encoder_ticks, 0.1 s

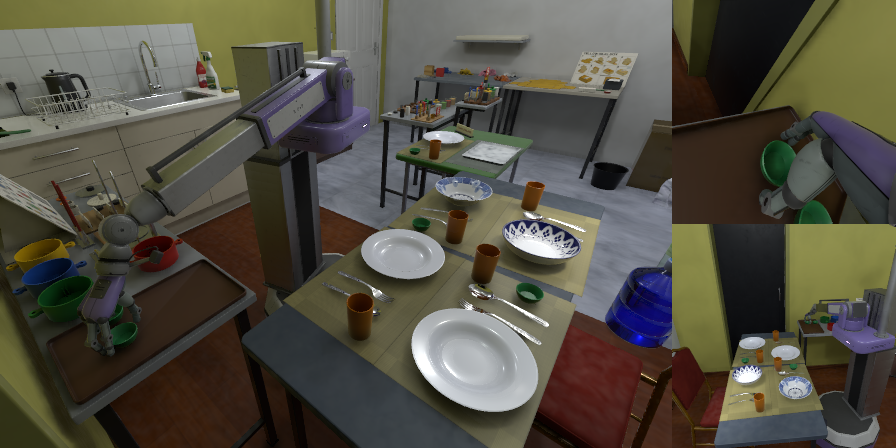R joints 99 75 297 22 -43 -37, -16 -845 29, 0 0 -100, 29 -96 0, 76, tips 15 2 122, 24 93 122, 6 93 123, -8 31 78, -18 32 70. Torso joints 693. Base. Camera 647 -1054 609, -41 74 -53, 89 46 -3
3170,2900,297,2303,1562,1623,76,15,2,122,24,93,122,6,93,123,-8,31,78,-18,32,70,693,0,0,2048

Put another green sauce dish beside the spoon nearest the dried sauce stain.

3170,2898,297,2304,1564,1622,76,15,2,122,24,93,122,6,93,123,-8,31,77,-18,32,71,693,0,0,2048
